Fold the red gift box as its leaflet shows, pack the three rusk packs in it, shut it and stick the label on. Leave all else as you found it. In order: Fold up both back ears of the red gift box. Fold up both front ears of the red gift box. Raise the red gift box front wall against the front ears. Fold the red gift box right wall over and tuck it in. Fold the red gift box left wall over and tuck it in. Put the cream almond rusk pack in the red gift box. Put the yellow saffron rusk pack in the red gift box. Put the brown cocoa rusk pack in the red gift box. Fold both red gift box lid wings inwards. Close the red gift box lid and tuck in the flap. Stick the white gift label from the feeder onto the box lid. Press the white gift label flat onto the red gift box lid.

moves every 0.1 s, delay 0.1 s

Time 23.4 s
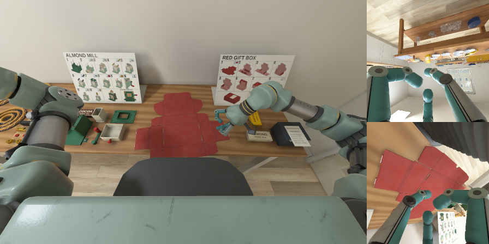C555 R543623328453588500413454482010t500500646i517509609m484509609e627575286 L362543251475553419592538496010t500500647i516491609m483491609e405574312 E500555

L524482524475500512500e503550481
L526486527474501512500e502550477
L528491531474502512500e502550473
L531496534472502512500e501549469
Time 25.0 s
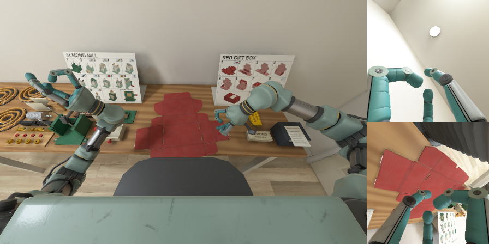C555 R543623328453588500413454482010t500500646i517509609m484509609e627575286 L398556332443419514499483401009t500500647i516491609m483491609e396619265 E500555

L551549578468557489500
L555542571473556484500
L560535564477555480500
L564526554480554478500
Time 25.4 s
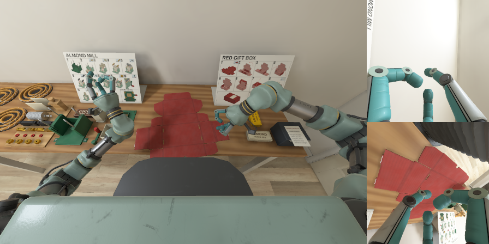C555 R543623328453588500413454482010t500500646i517509609m484509609e627575286 L417574360462443573436459435009t500500647i516491609m483491609e394617264 E500555

L569520543482552479500
L570512531485549481500
L568506520488546484500
L563501512491543488500
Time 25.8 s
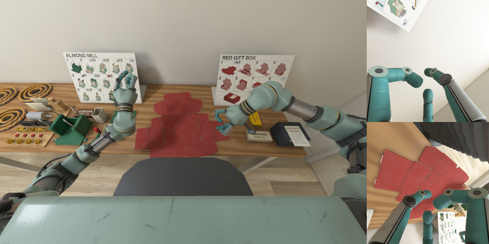C555 R543623328453588500413454482010t500500646i517509609m484509609e627575286 L442582374503464593405471491009t500500647i516491609m483491609e391612270 E500555

L558499507492540491500
L553499502492537495500
L548501498491535497500e492479519
L543505494489533499500
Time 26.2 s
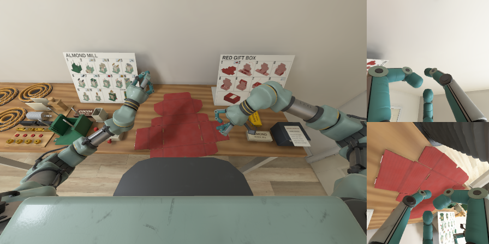C555 R543623328453588500413454482010t500500646i517509609m484509609e627575286 L463584375542472586409481537009t500500647i516491609m483491609e389607275 E500555

L538509492486532501500
L533513489484530503500
L527517486482527504500
L521520484481525505500e493480513
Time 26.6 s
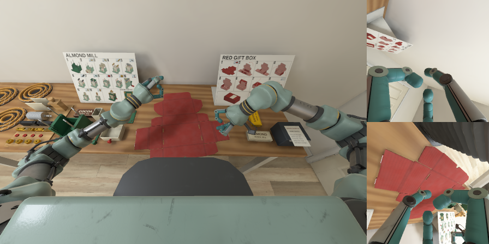C555 R543623328453588500413454482010t500500646i517509609m484509609e627575286 L477590372571487569429489570009t500500647i516491609m483491609e386600280 E500555

L515522483479523506500e494481512
L509525482478521508500e495483510
L505526481477518509500e495482510
L500525480476516510500e496483509
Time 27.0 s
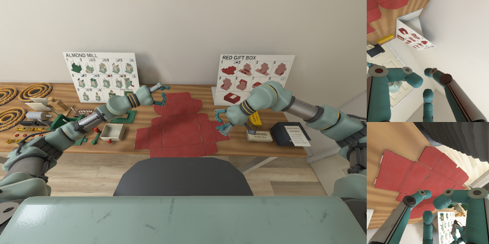C555 R543623328453588500413454482010t500500646i517509609m484509609e627575286 L482600365586509549450505586009t500500647i516491609m483491609e383593284 E500555

L495524480476514510500e496483509
L491523480475512511500e496483508
L488521480475509511500e496482509
L486517480474507512500e497484508
